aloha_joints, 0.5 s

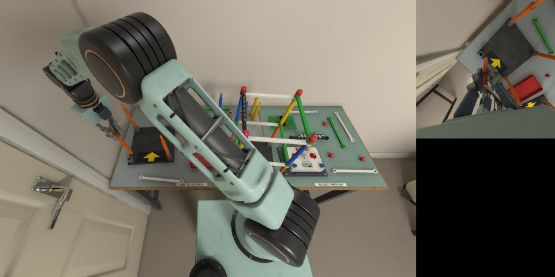R joints -53 49 5 72 -4 60 -5, 371 507 248, 0 0 -100, 89 -45 0, 14. Torso joints 446. Base. Head 0 57. Camera -11 135 808, 54 0 -84, 0 -100 0
[-0.932, 0.848, 0.079, 1.250, -0.068, 1.051, -0.089, 0.10, 0.446, 0.000, 0.000, 0.000, -0.002, 1.002]

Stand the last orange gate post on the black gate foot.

[-0.962, 0.928, 0.095, 1.193, -0.086, 1.025, -0.113, 0.06, 0.446, 0.000, 0.000, 0.000, -0.003, 1.000]
